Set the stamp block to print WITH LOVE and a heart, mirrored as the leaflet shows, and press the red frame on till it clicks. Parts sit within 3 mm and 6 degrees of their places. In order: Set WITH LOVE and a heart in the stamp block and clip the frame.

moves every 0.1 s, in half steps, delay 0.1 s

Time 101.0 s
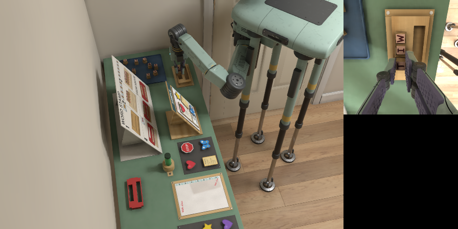C551 R493860613500600500598500518015e554829554

R500514500
R500512500
R500510500
R500510502
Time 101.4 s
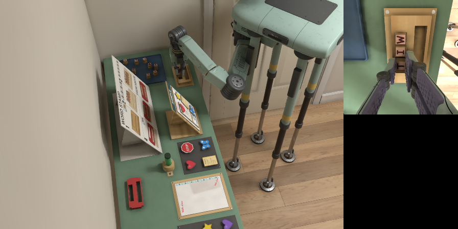C551 R493862613500600500598500518015e554831554

R500510502
R502510502
R502506500
R500502500
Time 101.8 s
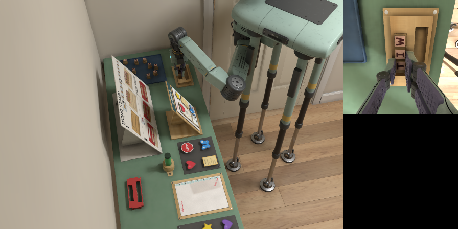C551 R493864614500600500598500518015e554832554

hold
hold
R500502500500500500510
R500502500500500500506
hold
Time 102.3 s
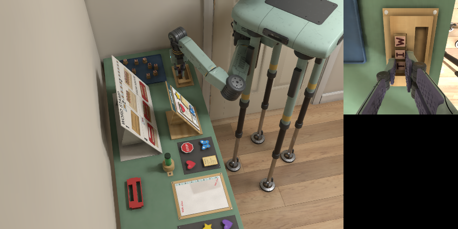C551 R493864614500600500598500518017e554832554

hold
R500492500
R500474500
R492458500500496500500e491460504
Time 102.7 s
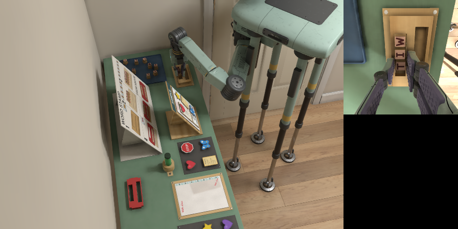C551 R493863614500600500598500518021e554830554

R477446504500490500500e490422508
R449446511500480500500e480386521
R417460517500468500500e463376536
R396482521500462500500e439414544
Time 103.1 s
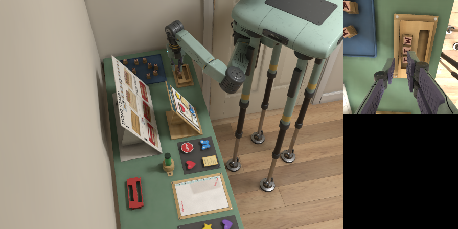C551 R485852615501600500596499528021e549810558

R392500521500460502500e427458543
R407516519500460502500
R426530515500464502500
R451538509500474502500
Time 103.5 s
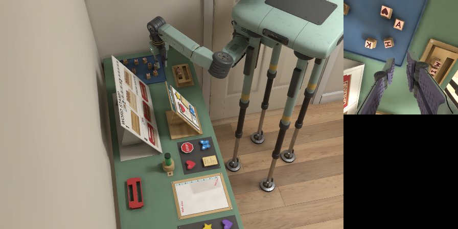C551 R465853619501600500584499554021e535804567

R475536505500486502500
R489526502500494502500
R498512500
hold
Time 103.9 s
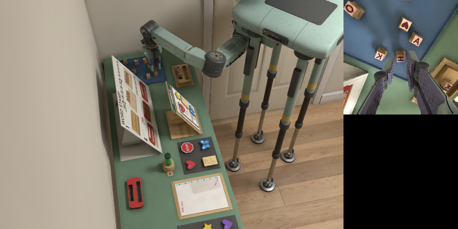C551 R460859620501600500579499561021e532806567

hold
R500510500
R502520500
R502528500
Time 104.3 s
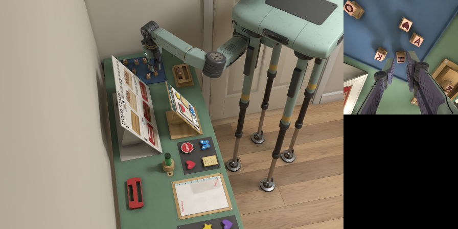C551 R460861620501600500579500561021e532807567

R500528500
R500520500
R500512500
R500506498
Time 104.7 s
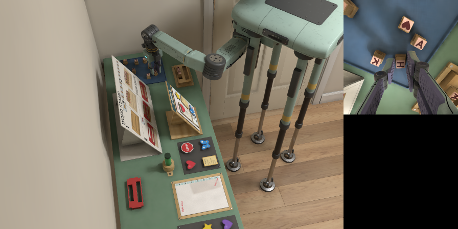C551 R460865620501600500579500561021e532809566

hold
R500500500
hold
R500500500502500500488
R500500500
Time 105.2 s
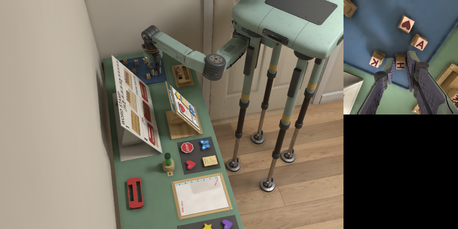C551 R460866620500600500579500561021e532810566

hold
hold
hold
hold
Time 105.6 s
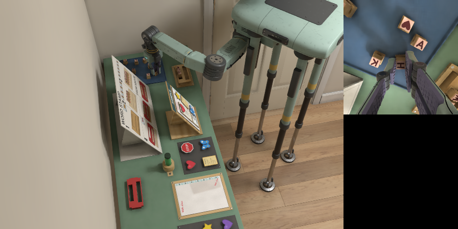C551 R460866620500600501579499561015e533810566

hold
Re494524497
Re489548496
Re487562495
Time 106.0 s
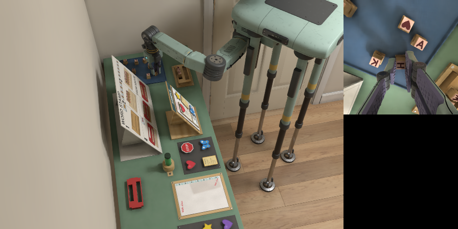C551 R460866620500600501579499561015e532815565

Re486558499
R500498500e486560501
R500484500e491518504
R500466500e502470502
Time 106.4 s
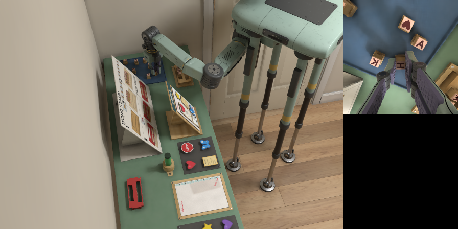C551 R460865620500600501579499561015e529824565

R507444497498504500500e512432502
R520428493500508500500e521434498
R552436481500520500500e544464482
R585454469500532500500
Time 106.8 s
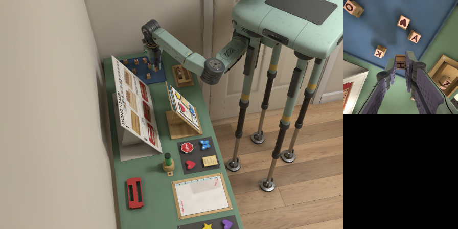C551 R463853619500600500582500558015e534813564

R603480462500538500500
R609498461500542498500
R596514465501540496500e576544465
R565518478501530496500e545550478
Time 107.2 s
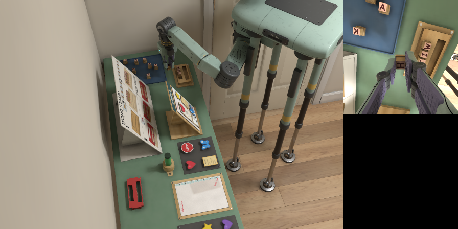C551 R484850612499600500594501533015e553818556

R528512491
R507506497498504498500
hold
hold
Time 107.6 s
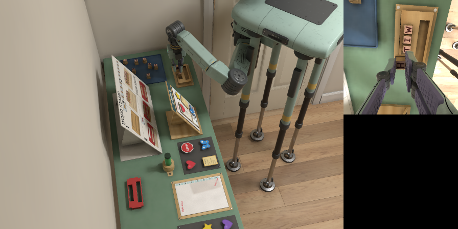C551 R490852610500600500597500524015e554822555

hold
R499500504 B500500501
R499500508500502500500 B500499504
R498500512500504500500 B500499507
R499500518502506500500 B499498510
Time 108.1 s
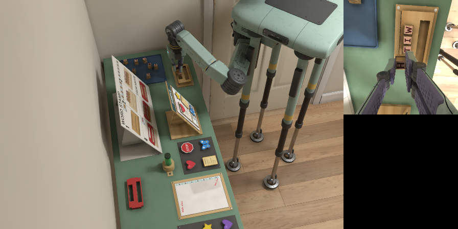C551 R490852610500600500597500523015e554822554

R498500522502506500500 B499498513
R497500526500506500500 B499497516
R496500530500506500500 B500496518
R496500532500508500500 B500496520
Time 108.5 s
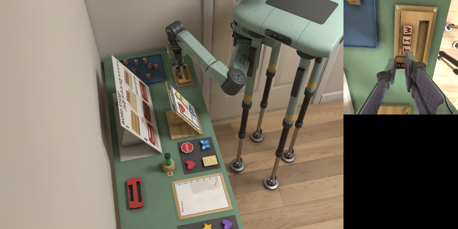C551 R490852610500600500597499523015e553821553

R496500534500508500500 B499496522
R495500536500510500500 B499496523
R495500536500510500500 B499496523
R495500538500510500500 B499496523
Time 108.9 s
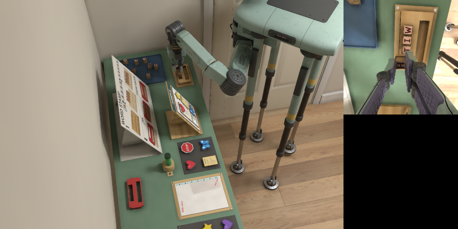C551 R490852610500600500597500523015e553820552

R495500538500508500500 B499495523
R497500536502508500500 B499495523
R498500534502508500500 B500496521
R496500530500508500500 B500497519
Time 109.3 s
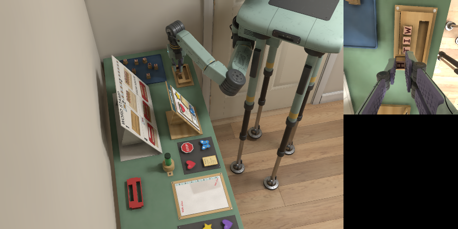C551 R490852610500600501597500523015e552819550

R495500528500508500500 B500497517
R496500524500506500500 B499497515
R499500518500504500500 B499498512
R499500514500504500500 B499498509
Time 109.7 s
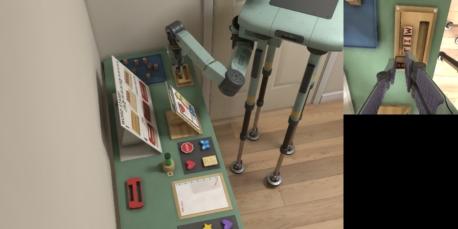C551 R490852610500600500597500523015e551818549

R499500508 B500499506
R499500506
hold
hold
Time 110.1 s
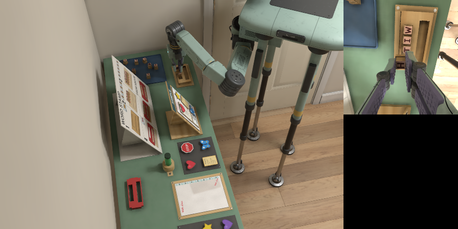C551 R490852610500600500597500523015e551817549

hold
R509508496500504500500e519486497
R518516491500508500500e536478494
R520518492500508500500e536482494
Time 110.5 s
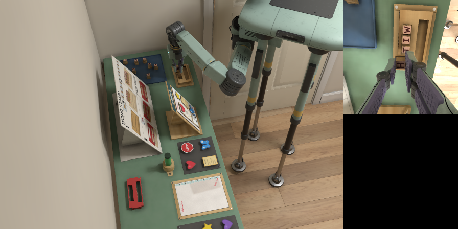C551 R492853609500600500598500521015e554815548

R513516494500506500500e525488497
R504512499e515492497
R500504500
hold
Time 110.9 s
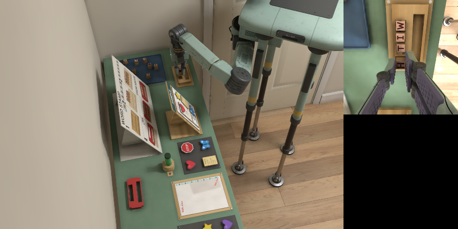C551 R494856609500600500598500518015e558813548

hold
R500502500
R500506500e508490500
R500510500e510482502
R500512498e512480502
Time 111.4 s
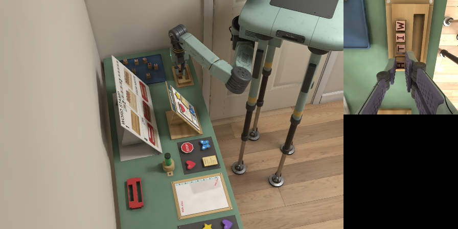C551 R494857609501600500598499518015e559811548

R500512500e508486501
R500512500e506496499
R500512500
R500512500
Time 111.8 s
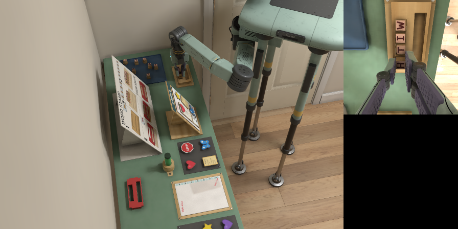C551 R494860608500600500598500518015e560810548

R500512500
R500512500
R500510500
R500510500
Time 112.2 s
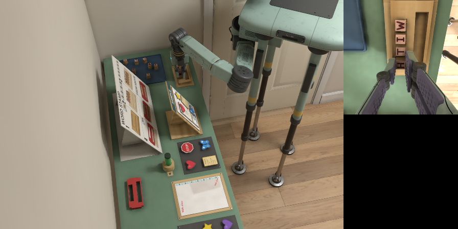C551 R494862608501600500598499518015e560811548

R500510500
R500510500
R500508500
hold
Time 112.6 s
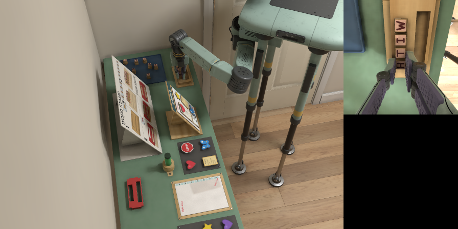C551 R494864608500600500598500518015e560812548

hold
R500502500500500500510
R500502500500500500506
hold
hold
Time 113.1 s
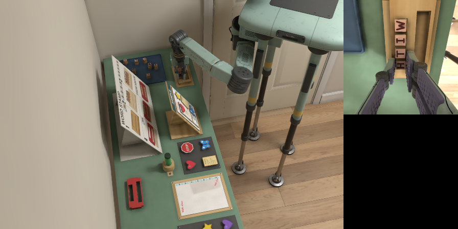C551 R494864608501600500598500518021e560812548

R500496500
R500482500
R498466502500502500500
R486452512500510500500
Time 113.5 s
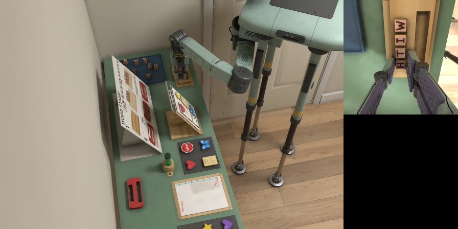C551 R494862608500600500598500518021e559811548

R469444523500522500500
R441454544500538500500
R417472562500550500500
R401486575500558500500
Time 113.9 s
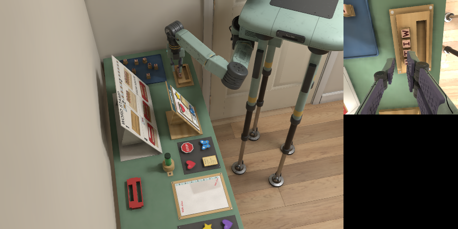C551 R485852615500600500600500498021e544807553

R400496577500558500500
R398502579500558502500
R399504575500558502500
R406510570500560502500
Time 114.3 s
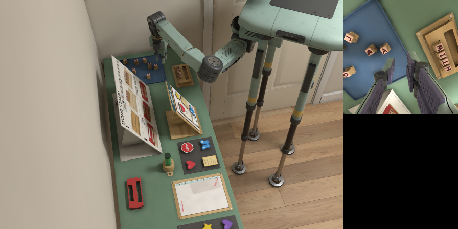C551 R463851631501600500590499457021e519808567

R418516560500558502500
R436526547502550502500
R453532536502540502500
R470534521502526502500
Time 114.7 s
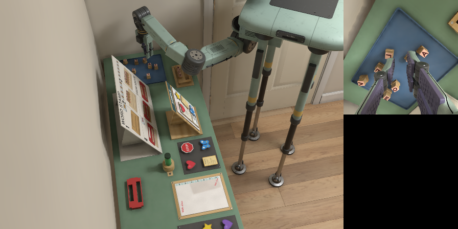C551 R448855642501600500567499426021e507812579

R486528508500512502500
R496518501
hold
hold
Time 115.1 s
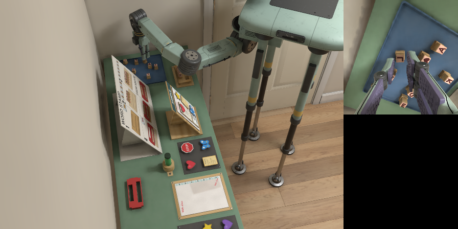C551 R445859644501600500561499421021e505814580

hold
R500510500
R500520500
R500526500
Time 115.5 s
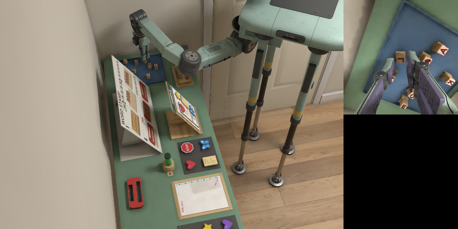C551 R445861645501600500561499421021e505815579

R500526500
R500520500
R500514500
hold
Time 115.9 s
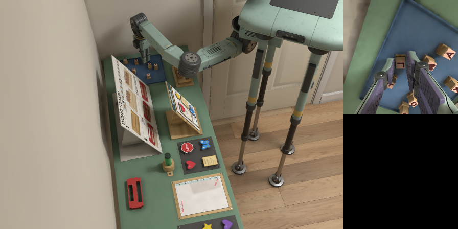C551 R445866645501600500561499421021e505817579

hold
hold
R500500500500500500488
hold
hold
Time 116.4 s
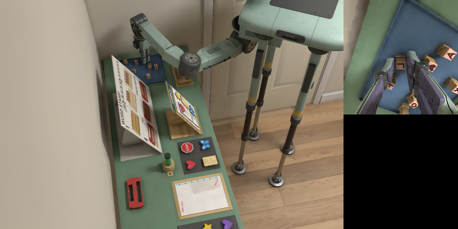C551 R445866645501600500561499421018e505817579

hold
hold
hold
R500492500
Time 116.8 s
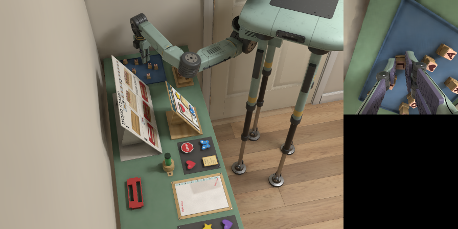C551 R445866645501600500561499421015e505817579

R500476500
R502454498500498502500
R511438496500492500500
R532434490500480500500
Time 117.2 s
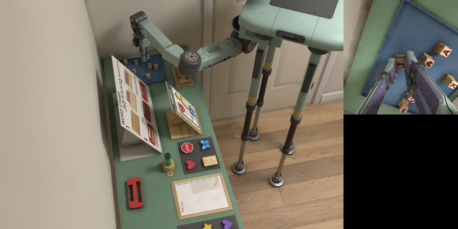C551 R445859644500600500562500421015e506813579

R563446479500464500500
R591464470500450500500
R611482464500440498500
R617494461501438496500
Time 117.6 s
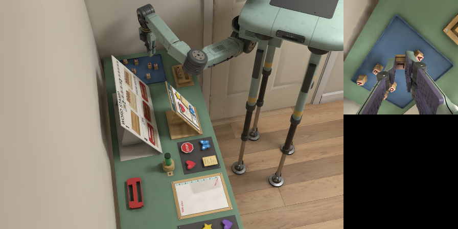C551 R460849640499600500581501442015e518807569

R624500458501436496500
R619502461500436498500
R606508467500436498500e594478455
R589516472501442496500e586482463
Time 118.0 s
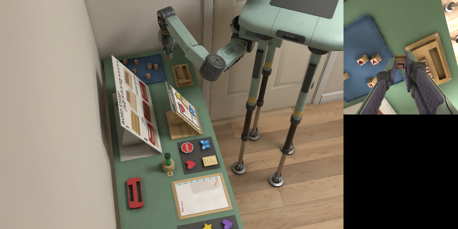C551 R485849632499600500599501484015e538803557

R571522477501450496500
R550524485500464498500
R526524491500480500500
R511520496
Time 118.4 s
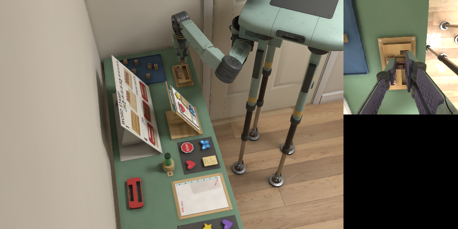C551 R498853628500600500599500516015e549802553

R504510499
hold
R500500500
hold
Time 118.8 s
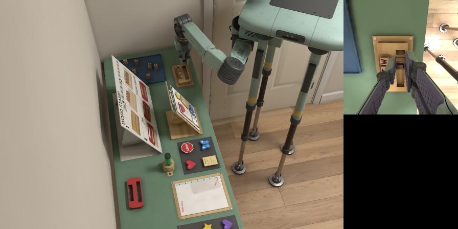C551 R499855627500600500598500518015e550802553

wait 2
R500504500
R498510500
R498512500
R500512500
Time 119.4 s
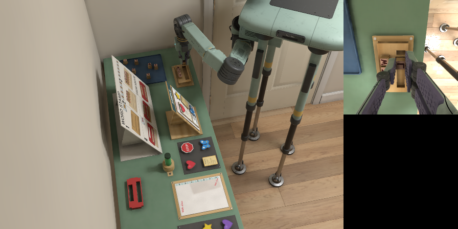C551 R499857627500600500598500518015e549803553

R502512500
R500512500
R500512500
R500512500
